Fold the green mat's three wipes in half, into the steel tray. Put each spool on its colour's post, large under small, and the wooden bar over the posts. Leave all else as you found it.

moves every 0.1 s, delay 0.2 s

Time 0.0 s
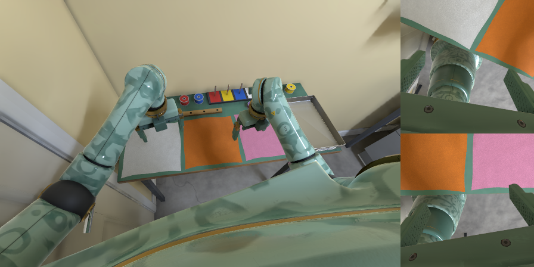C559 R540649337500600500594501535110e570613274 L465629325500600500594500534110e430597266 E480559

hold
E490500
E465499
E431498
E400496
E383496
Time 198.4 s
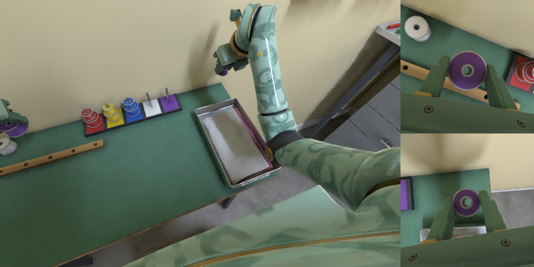C558 R513602377476587544588500547034e547601301 L373601321476586544588500548049e373578229 E480557

L536499516500506500500
L536499516500507500500
L536498516500507500500
L536498515500506500500
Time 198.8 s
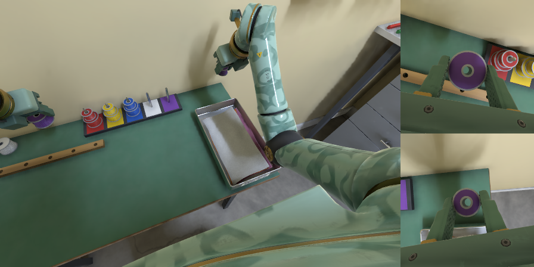C558 R513602377476587544588500548034e547601301 L386601327480586546591500541049e377580236 E480557

L536498515500506500500
L535498516501507500500
L535498516501507500500
L535498515500506500500
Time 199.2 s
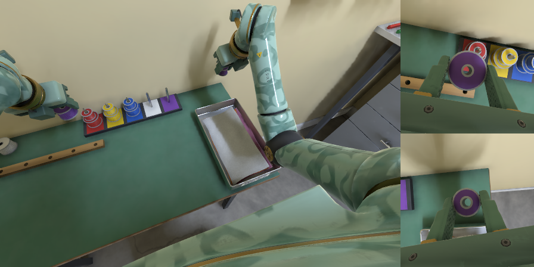C558 R513602377476587544588500547034e547601301 L402601335484586548595500530049e385582248 E480557

L535498515500506500500
L535498515500507500500
L536498515501507499500
L535498515501506500500
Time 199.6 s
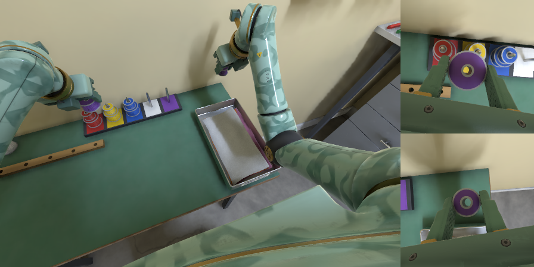C558 R513602377476587544588500547034e547601301 L417601342489587549598501521049e392582256 E480557

L535499516500506500500
L535499516500507500500
L535498517501507500500
L534498517501506500500
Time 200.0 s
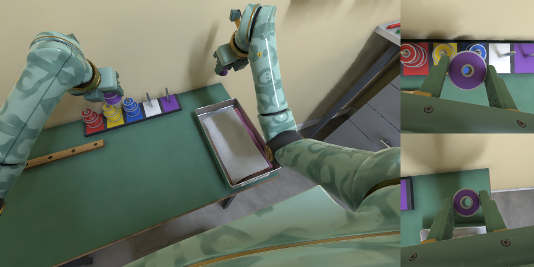C558 R513602377477587544588500547034e547601301 L430600348493587550599500513049e399582262 E480557

L533499518500506499500
L532500519500506500500
L528499517501505500500
L526499515501504500500
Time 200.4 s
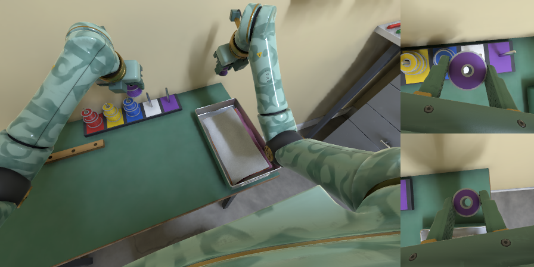C558 R513602377476587544588500547034e547601301 L444601356498587550600500504049e408580270 E480557

L523499514501504500500
L522499513500504500500
L520499512500504500500
L518499510501504499500
